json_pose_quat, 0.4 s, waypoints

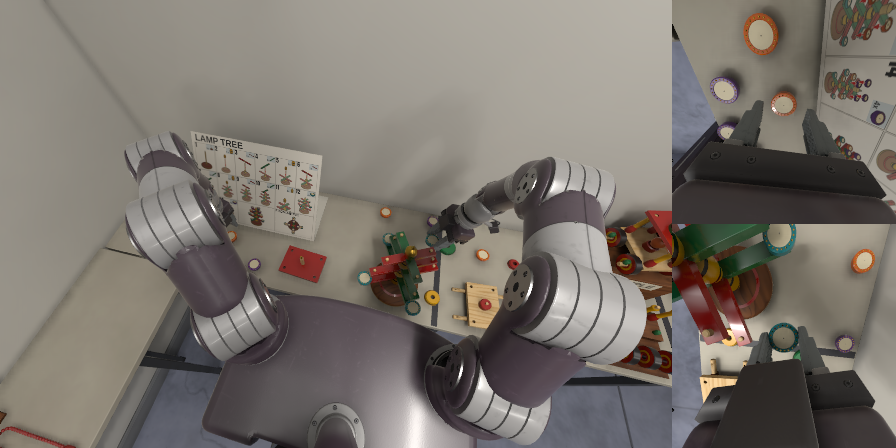R 444 -171 125, -9 33 -94, 96 29 1, 39. L 346 478 57, 0 0 -100, 97 -24 0, 56. Base. Camera 8 18 863, 49 13 -86, 25 -97 0
{"right": {"position": [0.444, -0.171, 0.125], "rotation": [0.137, -0.586, -0.792, -0.106], "gripper": 0.039}, "left": {"position": [0.346, 0.478, 0.057], "rotation": [0.000, 0.788, 0.615, -0.002], "gripper": 0.056}, "base": [0.000, 0.000, 0.000]}

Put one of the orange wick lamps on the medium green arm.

{"right": {"position": [0.384, -0.199, 0.132], "rotation": [0.148, -0.517, -0.838, -0.090], "gripper": 0.031}}
